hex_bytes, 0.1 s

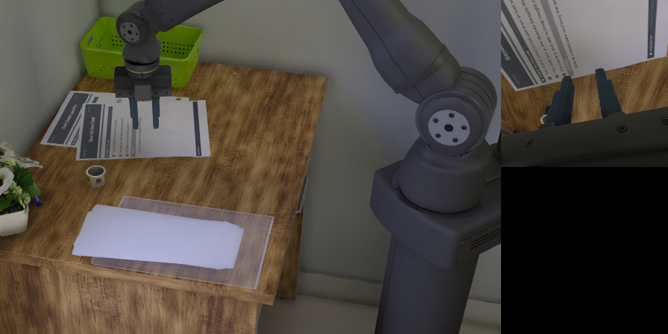R -187 955 1436, 1 100 0, 100 -1 9, 30. Camera 1778, 2 60 80, 100 -3 0

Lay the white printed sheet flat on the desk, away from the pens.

7DB800894800800800BA2
